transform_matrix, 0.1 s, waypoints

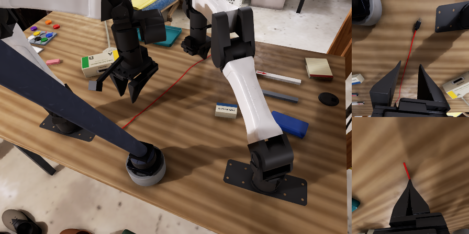R 498 -28 14, -6 0 -100, -49 -87 3, 0. L 148 111 106, -2 2 -100, 31 95 1, 45. Camera -222 -197 570, 57 25 -78, 33 -94 -6
right matrix: 0.869 -0.490 -0.059 0.498 -0.491 -0.871 0.000 -0.028 -0.052 0.029 -0.998 0.014; gripper: 0.000
left matrix: -0.950 0.312 -0.017 0.148 0.312 0.950 0.015 0.111 0.021 0.009 -1.000 0.106; gripper: 0.045

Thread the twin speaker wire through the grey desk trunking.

right matrix: 0.844 -0.533 -0.062 0.489 -0.534 -0.846 0.002 -0.035 -0.053 0.032 -0.998 0.031
left matrix: -0.948 0.317 -0.029 0.148 0.317 0.948 0.008 0.111 0.030 -0.002 -1.000 0.105
